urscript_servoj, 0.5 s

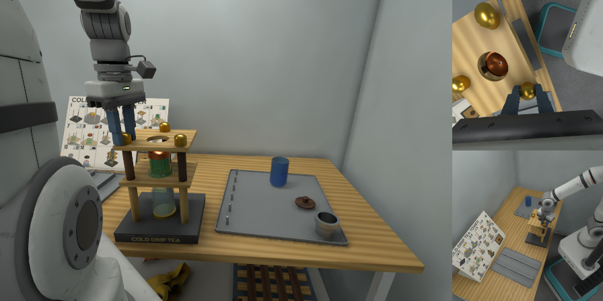R joints -51 0 131 0 50 120, 275 265 253, 0 0 -100, -94 -35 0, 27. Torso joints 496. Base. Camera 67 -223 414, 69 62 -37, 67 -74 2
servoj([-0.8886, -0.0081, 2.2808, -0.0007, 0.8695, 2.0992])
rq_move(192)
set_torso([0.496])
set_base([0.000, 0.000, 0.0000])

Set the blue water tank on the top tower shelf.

servoj([-0.8887, -0.0231, 2.2686, -0.0007, 0.8960, 2.0991])
rq_move(164)
set_base([0.000, 0.000, 0.0001])
